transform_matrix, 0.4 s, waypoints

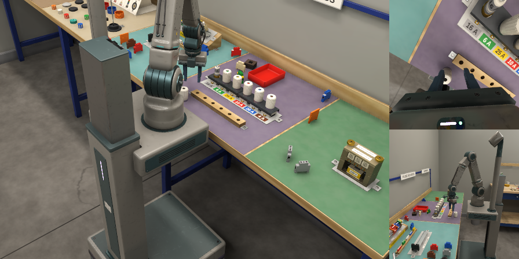R 332 166 91, 1 0 -100, 66 -75 1, 47. Base. Camera -620 -948 968, 52 59 -62, 77 -64 3
matrix: 0.752 0.659 0.010 0.332 0.659 -0.752 0.002 0.166 0.009 0.005 -1.000 0.091; gripper: 0.047
base: 0.000 0.000 0.000

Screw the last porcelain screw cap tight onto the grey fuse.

matrix: 0.754 0.657 0.010 0.332 0.657 -0.754 0.002 0.166 0.009 0.005 -1.000 0.091
base: -0.024 0.000 0.000
